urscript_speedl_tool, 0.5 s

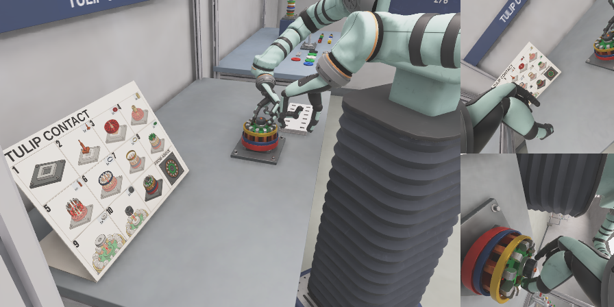R 106 454 977, -50 65 -57, 75 0 -66, 26, tips 12 12 104, 13 65 105, 6 36 61. L 133 290 597, 0 100 0, 95 0 -32, 25, tips 13 -13 104, 13 -66 106, 5 -36 62. Base. Camera 563, 0 51 86, 100 -1 0

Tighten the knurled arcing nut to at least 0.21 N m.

speedl(in_tool([-0.092, -0.015, -0.068, -0.12, 0.29, -0.11]), a=5) # right
rq_move(175) # right
set_thumb([0.000, 0.000, 0.000]) # right
set_index([0.000, 0.000, 0.000]) # right
set_middle([0.000, 0.000, 0.000]) # right
speedl(in_tool([0.001, 0.000, 0.000, 0.00, 0.00, 0.00]), a=5) # left
rq_move(175) # left
set_thumb([0.000, 0.000, 0.000]) # left
set_index([0.000, 0.000, 0.000]) # left
set_middle([0.000, 0.000, 0.000]) # left
set_base([0.000, 0.000, 0.000])
